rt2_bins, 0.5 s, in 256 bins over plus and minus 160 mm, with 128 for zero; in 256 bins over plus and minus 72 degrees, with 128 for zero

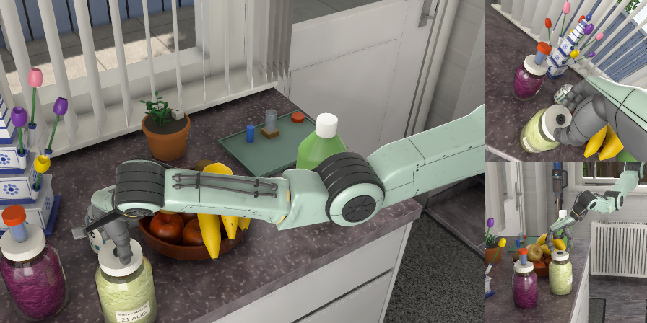R 379 729 225, 1 0 -100, 100 4 1, 53, tips 20 20 149, 31 93 150, 8 92 150, -13 48 80. Base. Camera -344 861 993, 68 -37 -63, -47 -89 2

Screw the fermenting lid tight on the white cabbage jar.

0 128 127 128 128 129 181 137 128 128 128 128 128 128 128 128 128 128 128 128 128 128 128
